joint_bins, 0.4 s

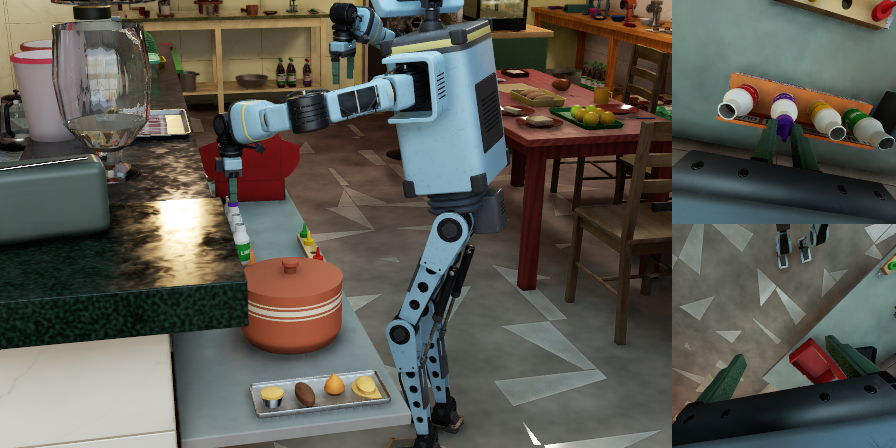R joints 100 41 -62 113 -80 115 -105, 388 -189 420, 0 1 -100, 0 100 1, 110. L joints 94 66 -97 90 -93 77 -120, 460 446 179, 0 0 -100, -57 82 0, 20. Torso joints 503. Base. Camera -724 2491 917, 37 -87 -33, -92 -39 0

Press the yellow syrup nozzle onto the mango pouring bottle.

128 128 128 128 128 128 128 255 137 139 133 154 128 142 142 105 128 128 128 128
